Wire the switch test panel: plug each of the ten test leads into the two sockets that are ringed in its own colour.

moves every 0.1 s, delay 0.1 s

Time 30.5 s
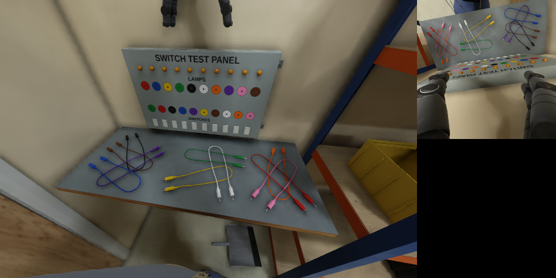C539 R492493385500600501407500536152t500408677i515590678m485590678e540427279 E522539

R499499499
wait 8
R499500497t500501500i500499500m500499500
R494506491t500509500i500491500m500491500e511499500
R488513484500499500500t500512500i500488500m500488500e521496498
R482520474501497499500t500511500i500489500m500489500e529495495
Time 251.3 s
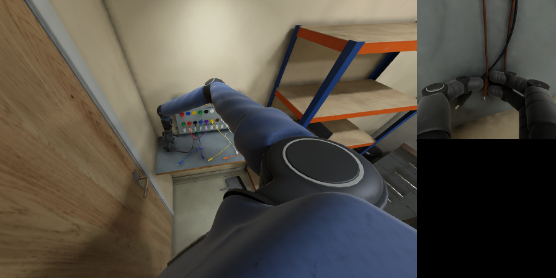C546 R419725445492599490485489402008t500483658i515514660m485513660e509579411 E456546

Rt500498501i500495500
Ri500495500
Ri500495500m500500499
Ri500495500
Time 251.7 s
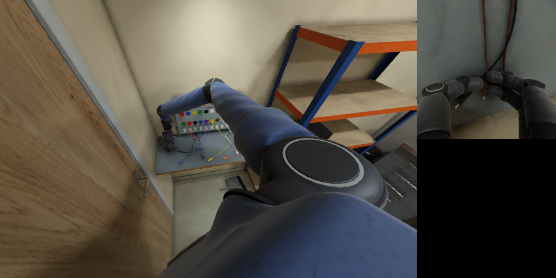C546 R419724445492599489485488402005t500483658i515508660m485513660e509579411 E456546

Ri500495500
Rt500503499i500499499m500497499
Rt500504499i500499499
hold
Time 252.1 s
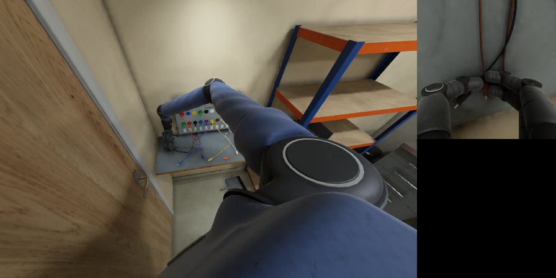C546 R419724445493599489485488402004t500483658i515505660m485513660e509579411 E456546

Rt500504499i500498499m500496499
R500500497m500495498
R500493497t500505498i500497498
R501483497
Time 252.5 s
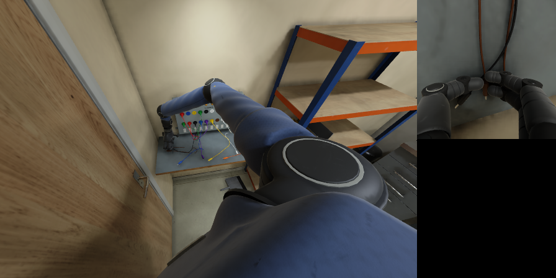C546 R419724445492599489485488402003t500483658i515506660m485512660e509579411 E456546

R502468496t500506498i500496498m500495498
R505455494t500507497i500495498m500494498e515473507
R510446489i500495497m500494497
R516443485500499500500t500508496i500494497m500493497
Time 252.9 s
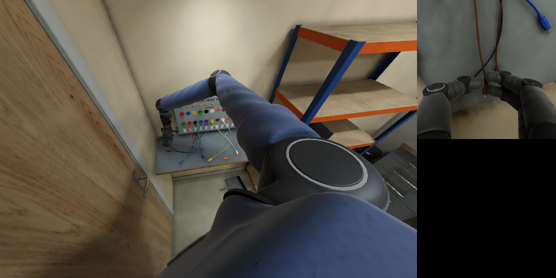C546 R421709443492599490485489402002t500484659i515505660m485512660e515571414 E456546

R521443483t500509495m500492496
R527446482i500494496
R537455484499502499500t500510494i500493496m500491496e543476503
R548465486499505499500e551481501
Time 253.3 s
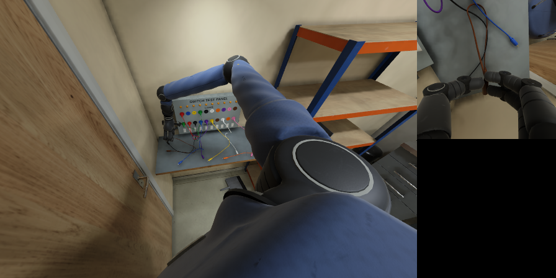C546 R431686436492599491486490402002t500484659i515505660m485512660e532557418 E456546

R556477490499511499500t500511494
R561486493500517499500i500492496m500490495
R562490494500522498500t500512493i500492495
R561491495501526498500
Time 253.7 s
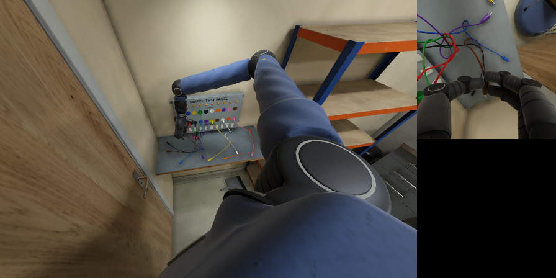C546 R455678433491599493466490406001t500484659i515504660m485512661e559552417 E456546

R561493499501529498500t500513492i500491495m500488494e558500486
R560494503501530498500e553499485
R558496509501530497500t500514491i500490494e546501484
R558498515500530497500t500515491m500487493e541502484
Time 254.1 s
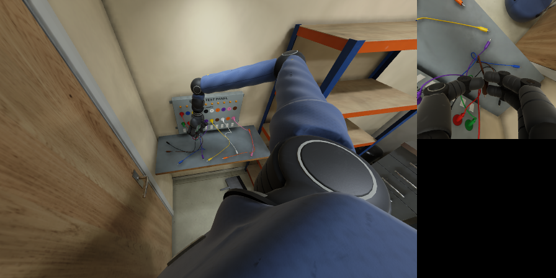C546 R485675436492600500425494434001t500484660i515503660m485512661e590551408 E456546

R556500520500529497500e535502485
R555501524500527497500t500516490i500490494m500486493e532501485
R552501528501523498500t500517489i500489493
R549501533501520498500
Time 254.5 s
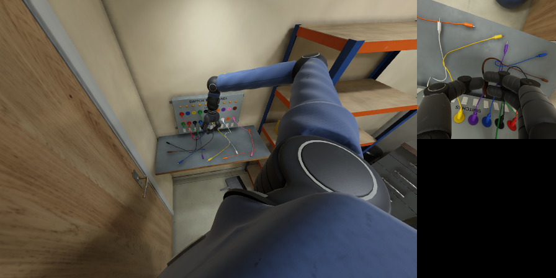C546 R507675445495600502406496466000t500484660i515503660m485512661e602551403 E456546

R538504539500513498500t500518488i500488493m500485492
R526509544500506498500m500484492
R513514542t500519487i500488492m500484491
R503516535i500488492m500483491e476503513
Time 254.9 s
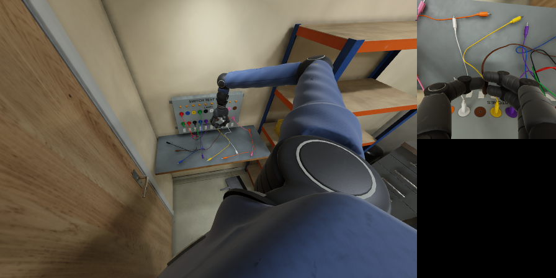C546 R521679463497600502402498482000t500484661i515502660m485511661e606552401 E456546

R498515524501500500500t500520486i500487491
R497510515
R498505507t500521485i500487491m500482490
R499501502
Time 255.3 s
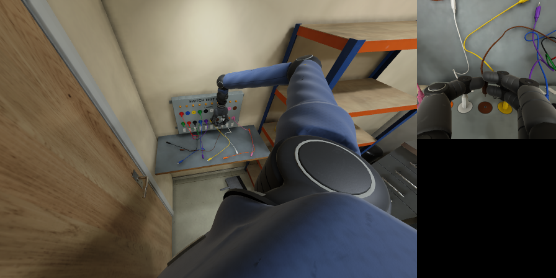C546 R522685473497600502402498483000t500484661i515501660m485511661e599553404 E456546

R499499499t500518487i500490493m500485492
Rt500515490i500493495m500488494
Rt500513491i500494496m500489495
hold
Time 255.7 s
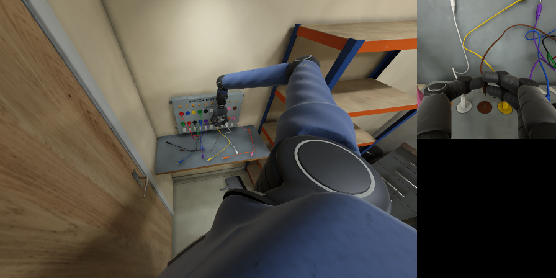C546 R521685474497600503402498482000t500484661i515501659m485511661e598554405 E456546

hold
hold
R499496502507504501500
R497495505514507503500
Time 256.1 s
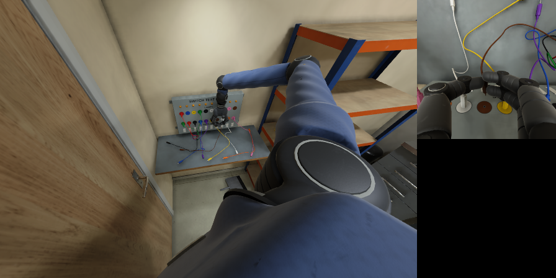C546 R521685475497600507401498485000t500484661i515501660m485511661e600554404 E456546

R497495506513506503500t500515490m500488494
R498496507509504502500t500517489i500491494m500487493
R497499507505502501500
R498501505t500514491i500494496m500489495
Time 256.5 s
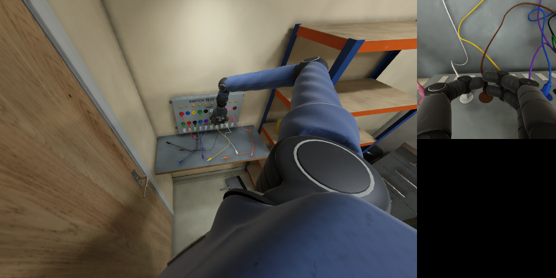C546 R520684479495598521400497491000t500484661i515501659m485511661e604554402 E456546

R499501503
R500500502
R500498502
R499497503t500516490i500492495m500487494
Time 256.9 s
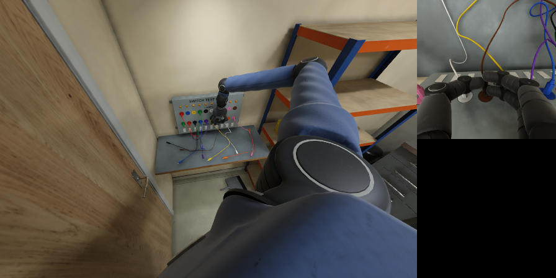C546 R519685480495598521400497491000t500484661i515502660m485511661e604555402 E456546

Rt500518488i500490494m500486493
Rt500520486i500489492m500484491
Rt500522484i500487491m500482490
Rt500523483i500486490m500481489
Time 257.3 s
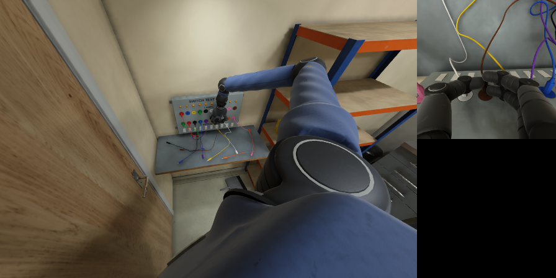C546 R519685481495598521400497491000t500484661i515501659m485511661e603555403 E456546

Rt500524482i500486490m500480489
R499498502
R499498503
R499498504
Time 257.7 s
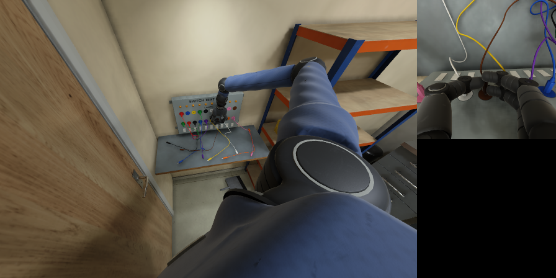C546 R519685482495598521400497491000t500484662i515500659m485511661e603555403 E456546

R499498503
hold
R499499502
hold
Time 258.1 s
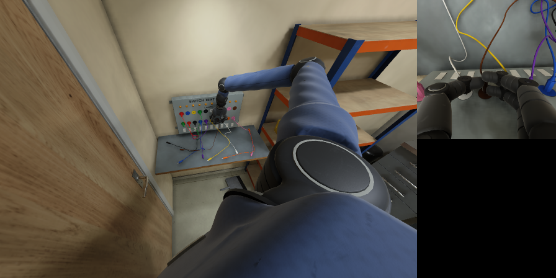C546 R519685482495598521400497491000t500484662i515500659m485510660e602555403 E456546

hold
hold
hold
hold
R500498500t500523483i500488491m500481490
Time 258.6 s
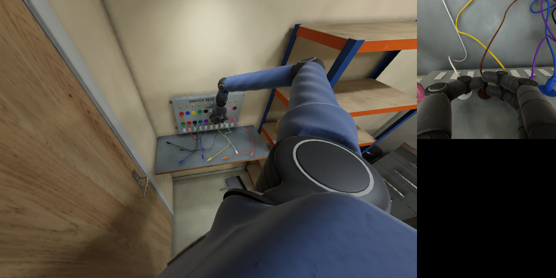C546 R519685483495598521400497491000t500484662i515500659m485510660e602555403 E456546

R500498499t500515488i500498495m500490494
R501498498t500501495i500513499m500503498
Rt500493498i500518500m500511499
R500498498t500491499i500520501m500512499
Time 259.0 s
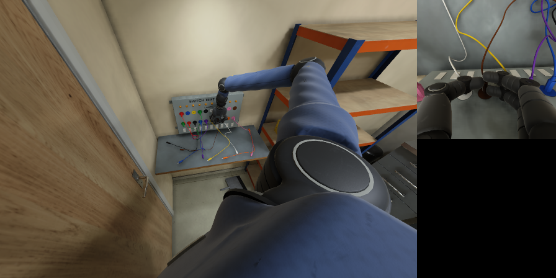C546 R519685482495598522400497491001t500484661i515504659m485511660e603555403 E456546

R500498497499499500500t500491500m500510501
R502501496493495498500t500497500i500507502m500504501
R503504496487491497500t500509500i500496501m500496501
R501502498490493498500t500509500i500495500
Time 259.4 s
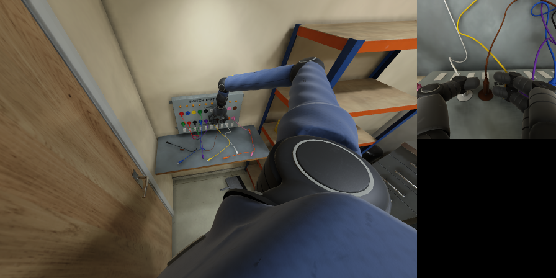C546 R520686481495598517401497488024t500476659i515523660m485522660e601555404 E456546

Ri500495500m500495500
R501500498t500504500i500495500m500495500
Rt500502500i500495500m500495500
Rt500502500i500495500m500495500
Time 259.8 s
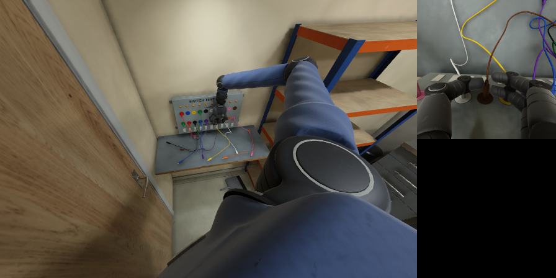C546 R520687481496600508402497482009t500485659i515516660m485517660e597555405 E456546

Rt500503500i500495500m500495500
Rt500504500i500495500m500500499
Rt500499500i500495500m500501500
Rt500503497i500498498m500497498
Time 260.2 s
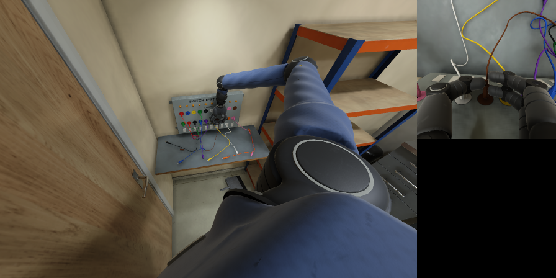C546 R520687481496600508402498482003t500487660i515511660m485514660e596555406 E456546

Rt500511492i500492495m500489495
Rt500518488i500487492m500484492
Rt500520486i500486491m500482490
hold
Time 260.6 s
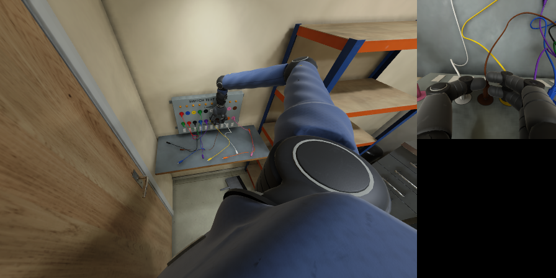C546 R520687481496600508402498482000t500488659i515507658m485514660e596555405 E456546

Rt500520485i500488492m500481490
hold
hold
hold
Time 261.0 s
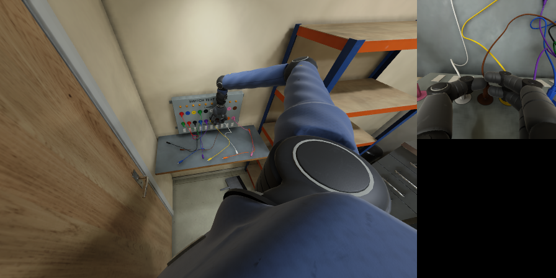C546 R520687481496600508402498482000t500489659i515505658m485514660e596555406 E456546

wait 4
R500498500
R499498502
R499498504
R499497506
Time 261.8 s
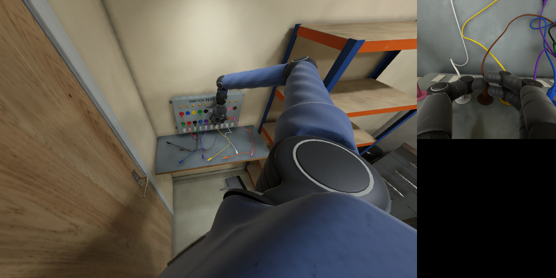C546 R520687481496600508402498482000t500489659i515504658m485514660e596555406 E456546

R498498507
R498498508
R498498508
R498498507
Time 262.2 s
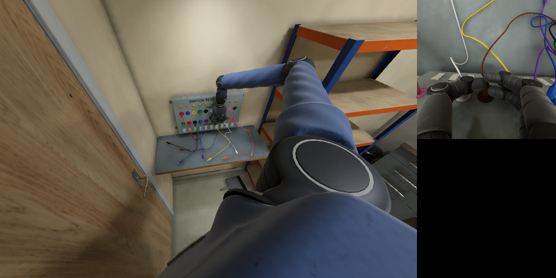C546 R520687483496600508402498481000t500489659i515504658m485514659e595555407 E456546

R498498509
R498498511
R498497511
R498496511e490496504
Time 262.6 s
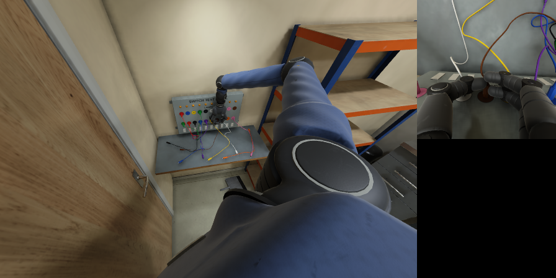C546 R520687484496600508402498481000t500489659i515504658m485514660e594556408 E456546

Re490498505
hold
hold
hold
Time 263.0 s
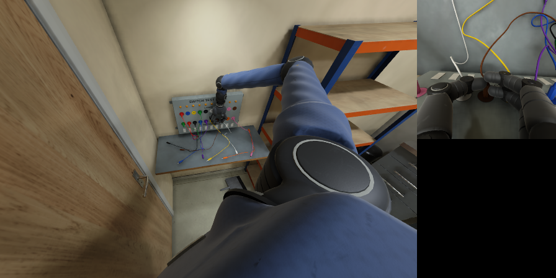C546 R520687485496600508402498481000t500489659i515504658m485514660e593555409 E456546

R498497507t500520485i500489493m500481490
R499497504t500513490i500495496m500486493
R500498502t500499496i500508500m500498498
R501498500t500489500i500516502m500507500
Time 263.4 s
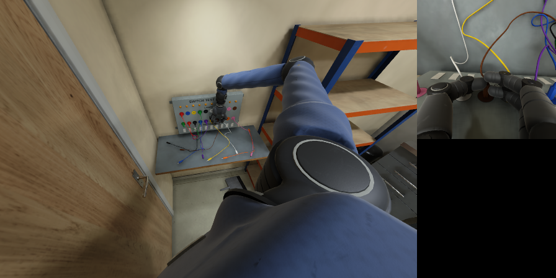C546 R520687484496600508402498481000t500489659i515505658m485514660e594555408 E456546

R501498499t500487501i500518503m500508501
R501497497t500486502i500514503m500510501
R504492492t500487502i500506501m500509502
R508485486t500489502i500501500m500504501
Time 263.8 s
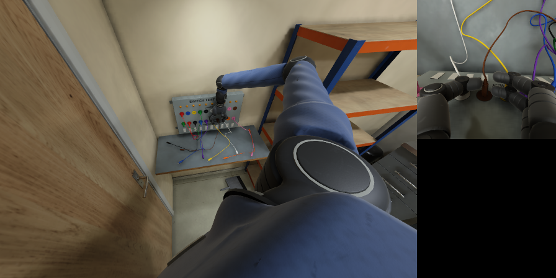C546 R521686482497600508402498482024t500476659i515522660m485523660e597554406 E456546

R518477483500500500500t500498500m500499500
R531475484500501500500t500503499
R544481492499502500500t500505499
R553489500499503499500
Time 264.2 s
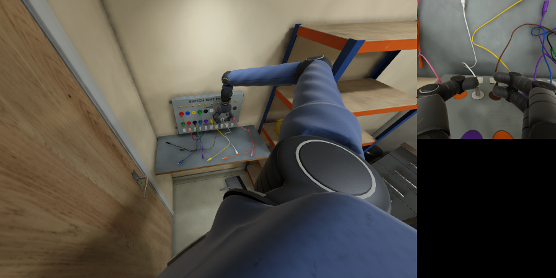C546 R530678477497600509401498483026t500474659i515522660m485522660e606553401 E456546

R556493506499504499500e523497486
R557494507499504499500
R557496508499504499500
R557498509499504499500
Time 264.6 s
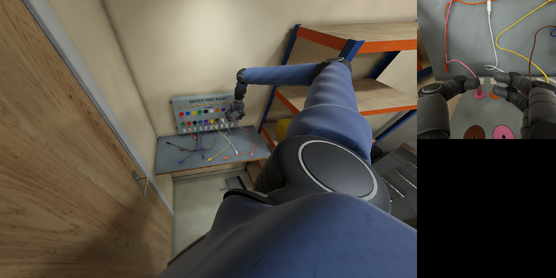C546 R555676480498600507401499489023t500476658i515522660m485522660e619552393 E456546

R555501514500504500500
R554506517500503499500
R551513521500503499500
R545519523500503499500
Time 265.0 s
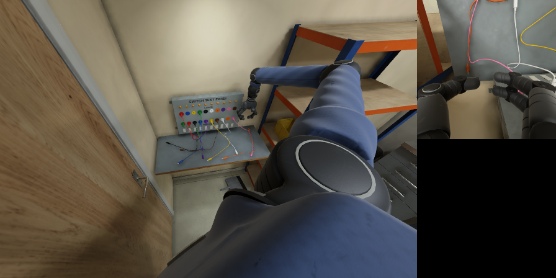C546 R579678487499600506400499494023t500476658i515522660m485522660e624553389 E456546

R539529523500502499500
R529538520e469511521
R517546514e466517522
R507548509e466522519
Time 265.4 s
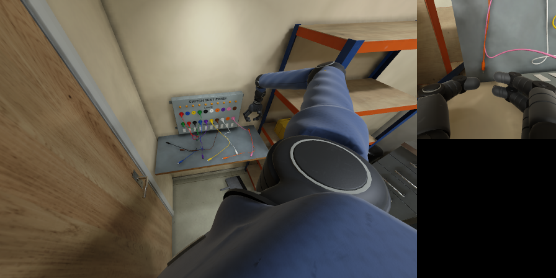C546 R595693497499600505400499496023t500476658i515522660m485522660e617556394 E456546

R502546503e468524517
R499539501
R499529499
R499521498
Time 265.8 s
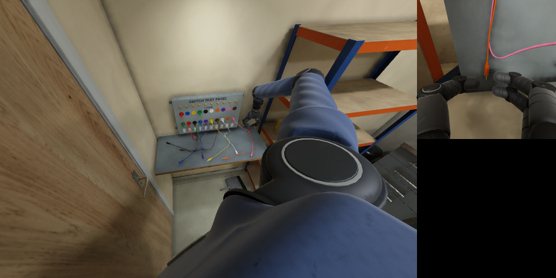C546 R596713499499600505400500496023t500476658i515522660m485522660e606564400 E456546

R499511498
hold
R499499498
hold
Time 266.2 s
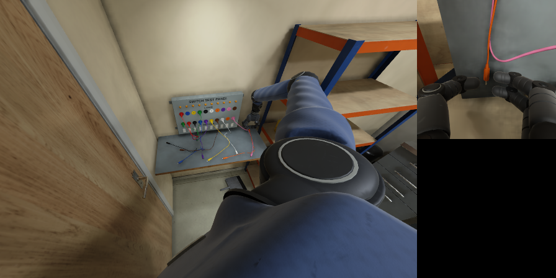C546 R596718500499600506400500496023t500476658i515522660m485522660e603568401 E456546

hold
R500498499
hold
R500499498
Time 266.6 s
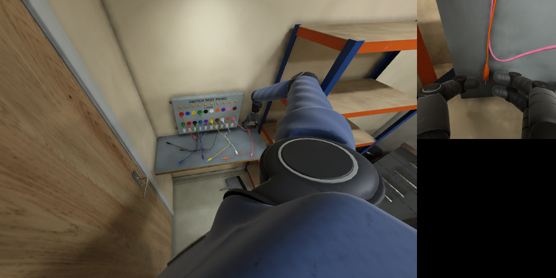C546 R596718500499600506400500496023t500476658i515522660m485522660e603568401 E456546

R500505499
R500511500
R500515496500499500500
R500514489
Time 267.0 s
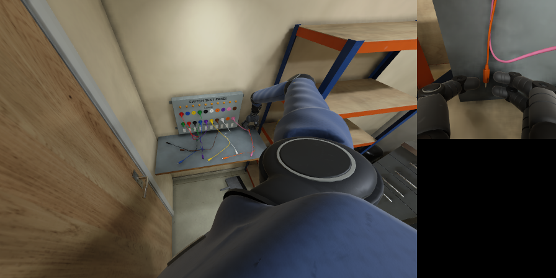C546 R596722500499600506400500496023t500476658i515522660m485522660e601570402 E456546

R501507485
R501500484
R501499488i500500501m500499500
R500499493t500502499i500498500m500497499
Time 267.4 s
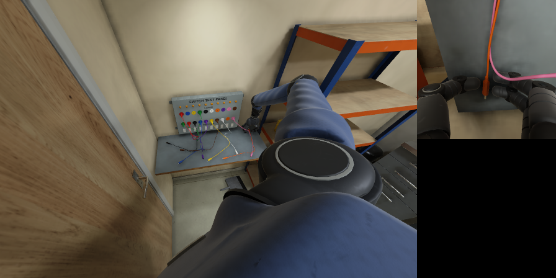C546 R596725495499600506400500495022t500477658i515521659m485522660e604571400 E456546

Rt500505498i500496499m500495498
Rt500504498
Rt500502499i500499500m500499499
Rt500496502i500504502m500504501
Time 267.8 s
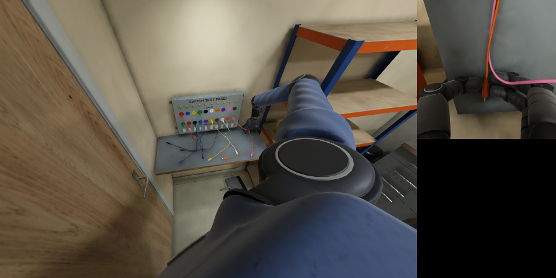C546 R596725494499600506400500495014t500481656i515518658m485518658e605570400 E456546

Ri500505503m500504502
R500499497i500506503
Rt500504501i500499502m500497501
R499501497t500505501i500497501m500495500
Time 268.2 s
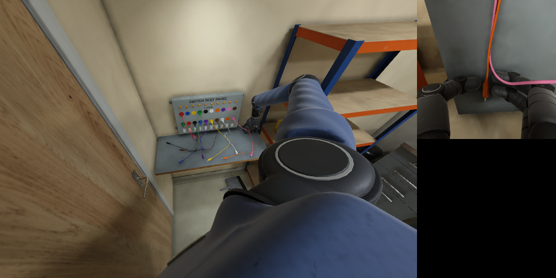C546 R596725494499600506400500495020t500478658i515520659m485521660e605570400 E456546

R499502498t500505501
Rt500503501i500496501m500495500
Rt500502501m500495500
Rt500502501i500497501m500495500
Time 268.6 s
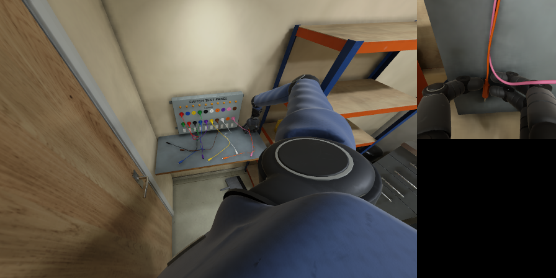C546 R596725494499600506400500495009t500483658i515516659m485515660e605570400 E456546

Rt500497501i500497501m500501500
Ri500497501
Rt500497501i500497501m500502500
Ri500497501
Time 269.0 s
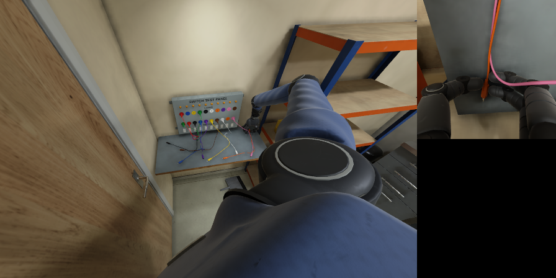C546 R596725494499600506400500495009t500482657i515513658m485515660e605570400 E456546

Ri500497501
Ri500497501
Rt500500501i500502501
Rt500507498i500497499m500494498
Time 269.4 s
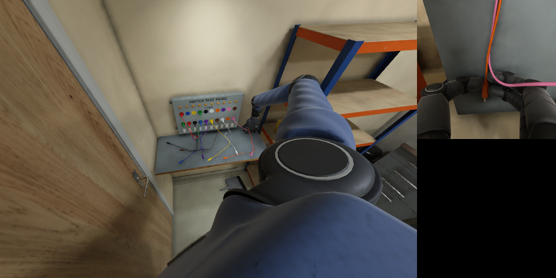C546 R596725494499600506400500495008t500482657i515510658m485515660e605570400 E456546

Rt500514493i500491495m500488494
Rt500519489i500486492m500484491
Rt500517490i500487493m500484492
Ri500488494
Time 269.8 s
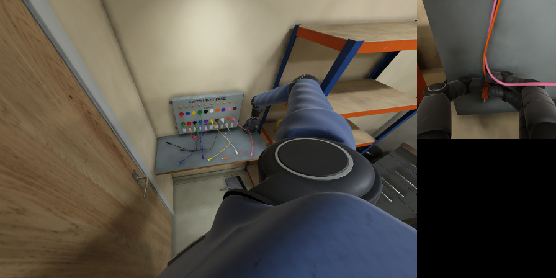C546 R596726494499600506400499495001t500487656i515507657m485514658e605570400 E456546

hold
Rt500516490m500483492
Ri500488494
R501496498
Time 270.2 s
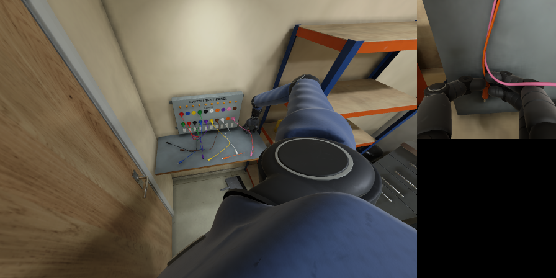C546 R596726494499600506400499495000t500487656i515506657m485514659e605570400 E456546

R501489498
R500477498t500516491
R499463497t500513493i500491495m500485493
R498452494500499500500t500510495i500494497m500488495
